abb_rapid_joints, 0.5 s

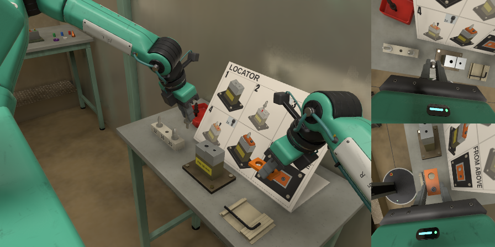R joints 83 33 -71 101 -84 83 -21, 581 -47 1018, 1 42 -91, 100 -3 -1, 34. L joints -41 137 41 118 -85 55 64, 580 247 1028, 38 0 -93, -2 -100 -1, 15. Torso joints 584. Base. Camera 125 -300 1442, 54 66 -53, 78 -63 0
T_ROB_R: MoveAbsJ [82.8,33.0,-70.5,100.9,-84.0,83.2,-20.8], vmax, fine, tool0;
T_ROB_R: g_MoveTo 33.7;
T_ROB_L: MoveAbsJ [-40.8,137.3,40.7,117.6,-85.0,55.0,63.8], vmax, fine, tool0;
T_ROB_L: g_MoveTo 14.6;
Set_torso [583.6];
Set_base [0.0,0.0,0.0];

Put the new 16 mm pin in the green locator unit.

T_ROB_R: MoveAbsJ [82.8,33.1,-70.5,101.0,-84.0,83.2,-20.8], vmax, fine, tool0;
T_ROB_R: g_MoveTo 0.0;
T_ROB_L: MoveAbsJ [-47.9,141.2,49.9,119.4,-88.6,55.7,66.8], vmax, fine, tool0;
T_ROB_L: g_MoveTo 0.0;
Set_torso [584.5];
Set_base [0.1,-0.1,0.0];
